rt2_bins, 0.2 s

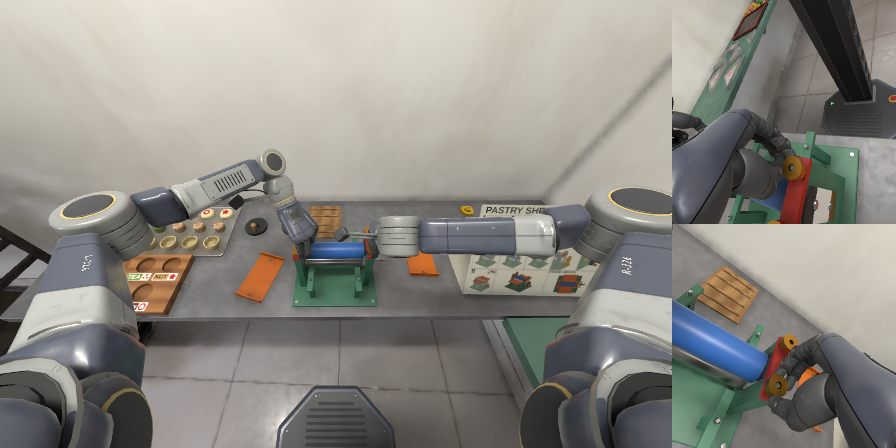R 470 -107 1019, 0 0 -100, 100 -8 0, 15, tips 16 32 123, 22 66 126, 6 58 123, -10 43 56, -22 42 51. L 469 97 1020, 0 -1 -100, 78 62 -1, 0, tips 5 -52 116, 23 -59 125, 8 -57 124, -10 -43 56, -22 -42 51. Base. Head 0 48. Camera 113 -6 1528, 67 0 -75, 0 -100 0

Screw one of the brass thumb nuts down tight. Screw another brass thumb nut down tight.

0 128 128 128 128 128 107 255 128 128 128 128 128 128 128 128 128 128 128 128 128 128 128 128 128 128 128 128 128 255 127 135 132 129 124 130 128 125 131 128 128 128 128 128 128 128 128 128 128 128
